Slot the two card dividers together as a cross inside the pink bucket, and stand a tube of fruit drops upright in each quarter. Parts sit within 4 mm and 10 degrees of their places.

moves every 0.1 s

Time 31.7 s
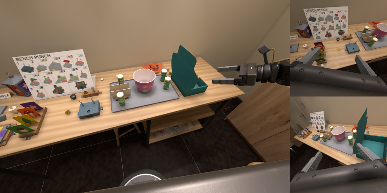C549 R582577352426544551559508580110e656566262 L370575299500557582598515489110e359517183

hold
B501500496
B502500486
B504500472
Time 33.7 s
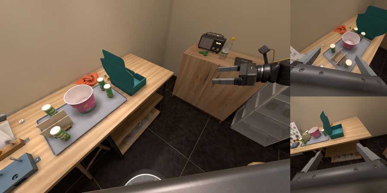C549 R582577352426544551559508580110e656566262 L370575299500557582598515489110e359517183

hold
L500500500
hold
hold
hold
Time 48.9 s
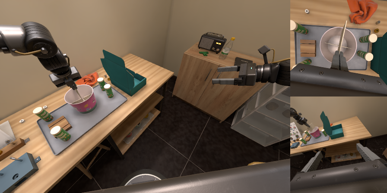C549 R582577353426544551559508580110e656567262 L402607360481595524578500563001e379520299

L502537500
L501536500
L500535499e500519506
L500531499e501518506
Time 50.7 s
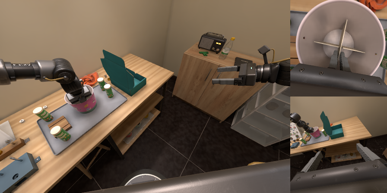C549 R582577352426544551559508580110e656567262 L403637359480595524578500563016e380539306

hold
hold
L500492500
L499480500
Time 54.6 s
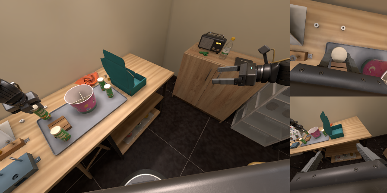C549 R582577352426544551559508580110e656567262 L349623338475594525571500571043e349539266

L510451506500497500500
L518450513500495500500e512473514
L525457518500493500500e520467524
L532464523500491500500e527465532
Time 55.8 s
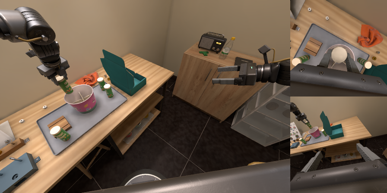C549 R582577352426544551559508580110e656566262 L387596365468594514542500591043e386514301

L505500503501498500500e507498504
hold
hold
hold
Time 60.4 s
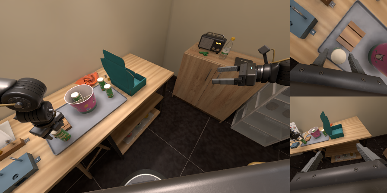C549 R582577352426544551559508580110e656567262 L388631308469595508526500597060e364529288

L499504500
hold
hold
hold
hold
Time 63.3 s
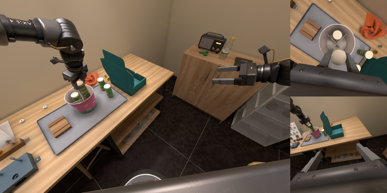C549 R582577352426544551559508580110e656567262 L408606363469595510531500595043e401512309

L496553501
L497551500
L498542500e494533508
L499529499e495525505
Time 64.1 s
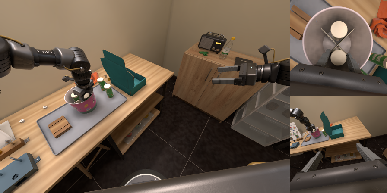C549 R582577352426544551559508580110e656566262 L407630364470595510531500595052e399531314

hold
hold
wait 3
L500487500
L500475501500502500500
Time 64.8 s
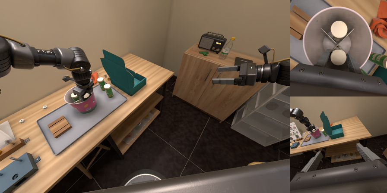C549 R582577352426544551559508580110e656566262 L407628364470595510531500595052e399530314

L502472508500507500500
L505477516501514501512
L507485523501518501500e504495500
L508491524501519501500e503502502
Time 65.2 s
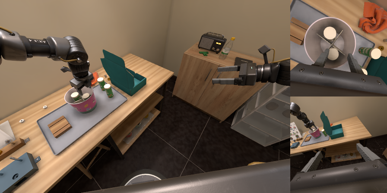C549 R582577353426544551559508580110e656567262 L409618370471594516547499588064e400524313

L508496524500519500500
L508497524501520500500e503505503
L508498523501520501500e501509503
L508499523501520501500e502508503
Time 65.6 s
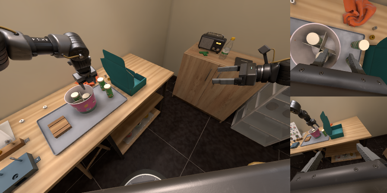C549 R582577352426544551559508580110e656567262 L412617379476594524570500572064e401527314

L507501523501519501500e505504503
L508500524502519501500e504506503
L508501523501520500500e502510503
L508501523501520500500
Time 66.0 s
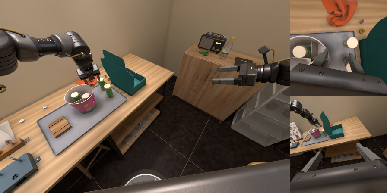C549 R582577352426544551559508580110e656567262 L415617389483594531587500549064e403530316

L508501521501518501500
L508501520501517501500
L507502518501515500500
L505501514501513500500
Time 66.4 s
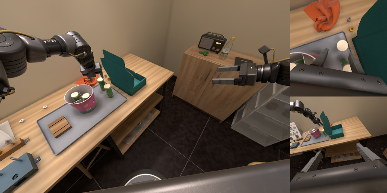C549 R582577352426544551559508580110e656567262 L419618398490593535597500526064e407533318

L502501508501508500500
L501500503
hold
hold
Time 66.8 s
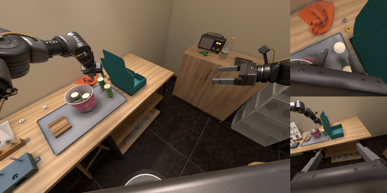C549 R582577352426544551559508580110e656567262 L420618400493593536598500519064e408533318

hold
L499509505
L498518510e509524507
L499524512e513530508
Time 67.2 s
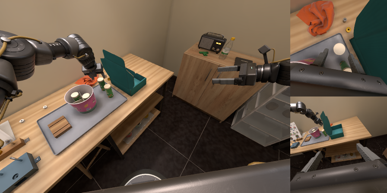C549 R582577353426544551559508580110e656567262 L419622402493593536598500519064e409538320

L498524511e512528506
L498522509e512523505
L499516506500500500477
L499509503
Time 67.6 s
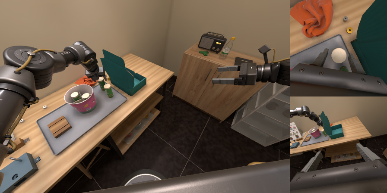C549 R582577352426544551559508580110e656566262 L419630406493593536598500519064e415547321

L500504501
hold
L500501500
hold
hold
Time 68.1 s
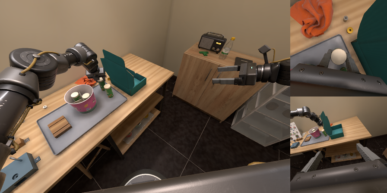C549 R582577352426544551559508580110e656566262 L419631406493593536598500519043e416549322

hold
hold
L499485500
L499468499
L498453497501501500500
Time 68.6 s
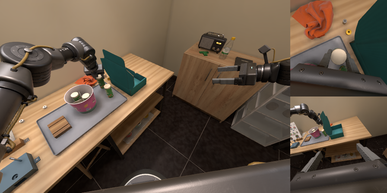C549 R582577352426544551559508580110e656566262 L418623406493593536598500519043e415544321

L496448492500502500500
L492447487500503500500
L488451481500506500500
L482460472500509500500
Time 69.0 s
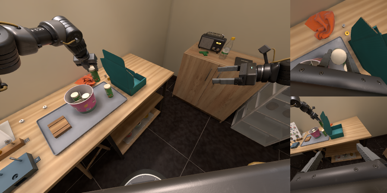C549 R582577352426544551559508580110e656566262 L415602400495593537599500513043e405528316

L478468464500511500500
L474481459500512500500e449476465
L473491456499513499500
L477500461499511499500
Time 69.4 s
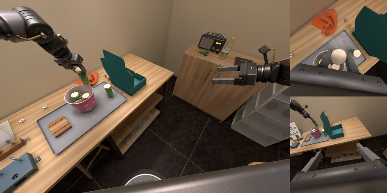C549 R582576353426544551559508580110e656566262 L404595383502593537600500495043e385518302

L482504470500509500500
L490504484
L496502494499502500500
hold
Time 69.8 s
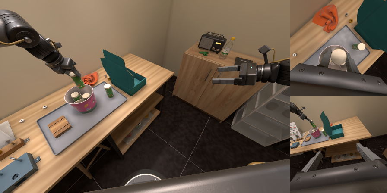C549 R582577352426544551559508580110e656566262 L401596377504593537599500489043e376518295

L501500500
hold
L500509499
L500525498
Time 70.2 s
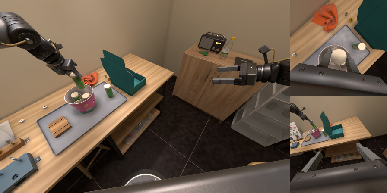C549 R582577353426544551559508580110e656566262 L401599377504593536599500489043e376519296

L500541497
L500551497
L499552496
L499548496e497525505
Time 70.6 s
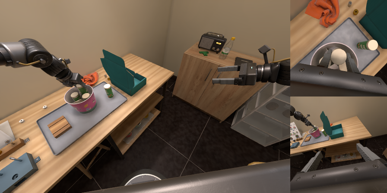C549 R582577352426544551559508580110e656566262 L401620375504593536599500489043e374530298

L500536497e498521504
L501524498e497520502
L500515499501500500509e496517500
L500508500
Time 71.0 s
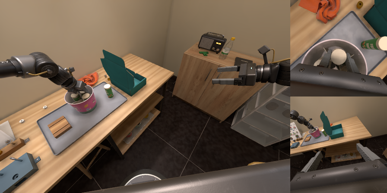C549 R582577352426544551559508580110e656567262 L401630375504593537599500489050e372539299

L500502500500500500500
hold
hold
L500500500
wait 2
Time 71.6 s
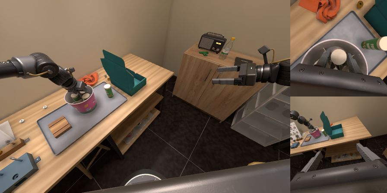C549 R582577352426544551559508580110e656567262 L401630375504593537599500489052e373539299

hold
L500487500
L502475500
L512467502
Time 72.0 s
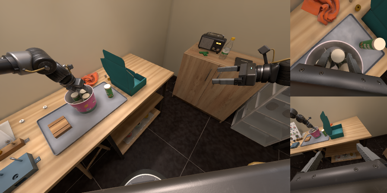C549 R582577352426544551559508580110e656567262 L401624375504593537599500489052e372536299

L524468504500499500512
L538477508499498500500
L548489510499498500500
L552500511499498500500
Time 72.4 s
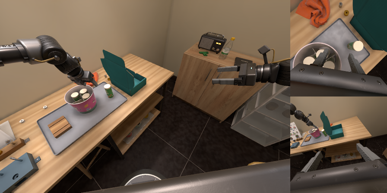C549 R582577352426544551559508580110e656567262 L418616378503593536600500492064e381531304

L551505510500498500500
L543507508500498500500e535500520
L534506506500498500500e529500515
L518503503e515502508
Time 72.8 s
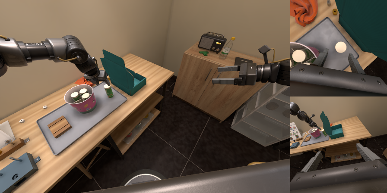C549 R582577352426544551559508580110e656566262 L435618381502593536600500494064e395531312

L506501501
hold
hold
hold
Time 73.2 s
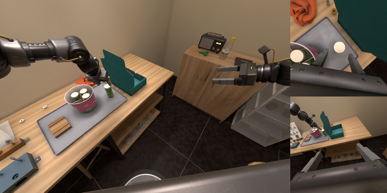C549 R582577352426544551559508580110e656567262 L435618382502593536600500495064e396532313

L501510503
L501519506
L500525508
L499524509
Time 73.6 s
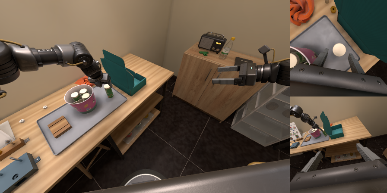C549 R582577352426544551559508580110e656567262 L435626384502593536600500495064e398536315

L500521508
L501516506500500500477
L501509503
L500503501
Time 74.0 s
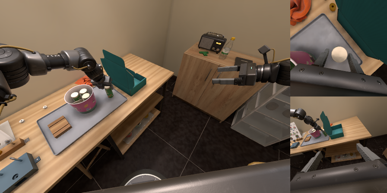C549 R582577352426544551559508580110e656567262 L436631386502593536600500495053e400542317

hold
L499500500
hold
hold
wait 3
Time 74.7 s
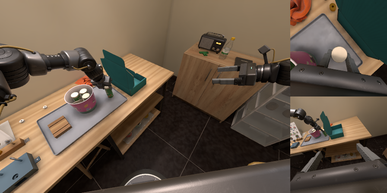C549 R582577352426544551559508580110e656567262 L435632386502593536600500495043e400542317

L500483499
L499466499
L497451497
L492446492
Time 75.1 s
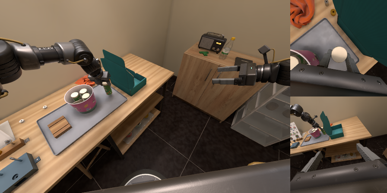C549 R582577352426544551559508580110e656567262 L435620386502593536600500495043e398534315

L486445487500501500500
L479450482e479465479
L472459475500501500500
L465468469500501500500
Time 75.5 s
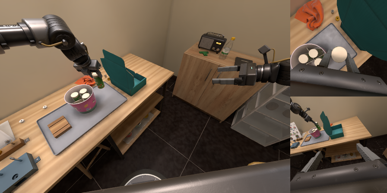C549 R582577352426544551559508580110e656567262 L427599379502593536600500493043e389520306

L460480464500502500500
L458489462
L457499462499502500500
L459504464
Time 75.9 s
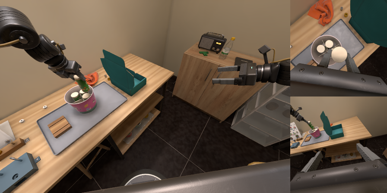C549 R582577352426544551559508580110e656567262 L410594364503593536600500491043e371518291

L464508468499501500500e468506466
L472507474500501500500
L485504485
L495502495
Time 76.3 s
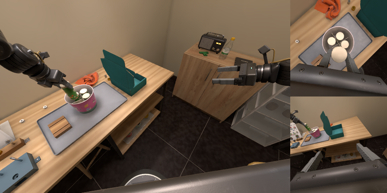C549 R582577353426544551559508580110e656567262 L398597353504593536599500489043e361521280

hold
hold
hold
L500516500
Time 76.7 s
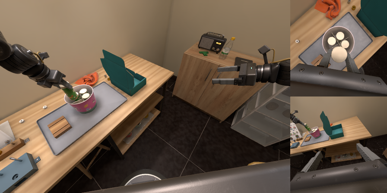C549 R582577352426544551559508580110e656567262 L398597353504593536599500489043e360521279

L500534501
L500549502
L500554504
L500550503e501526511
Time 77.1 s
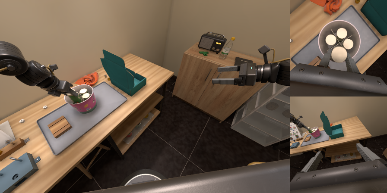C549 R582577352426544551559508580110e656567262 L398615354504593536599500490043e360531283

L501543502e502520509
L501530501
L501520500500500500509
L500510500
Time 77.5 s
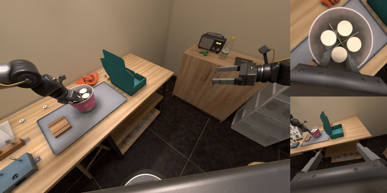C549 R582577352426544551559508580110e656566262 L398629355504593536599500490043e361538286

L500505500
hold
hold
hold
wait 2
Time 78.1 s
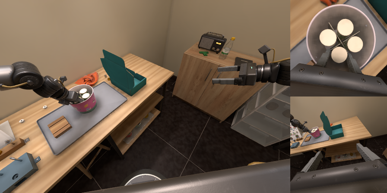C549 R582577352426544551559508580110e656566262 L398630355504593536599500490052e361539287

L500489499
L500476499
L500465499
L500460497
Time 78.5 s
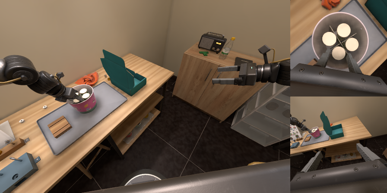C549 R582577352426544551559508580110e656566262 L398622354504593536599500490052e360534285

L499455493
L498455489e497474485
L498464485
L498474485
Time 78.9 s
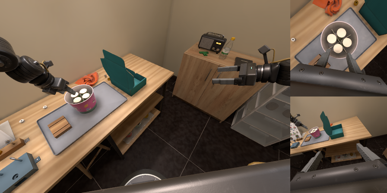C549 R582577352426544551559508580110e656567262 L398604350504593536599500490052e359525279

L498486490
hold
hold
L501501500
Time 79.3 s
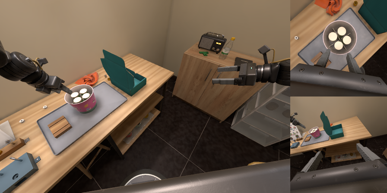C549 R582577352426544551559508580110e656567262 L397600348504593536599500490052e358523276

hold
hold
hold
hold
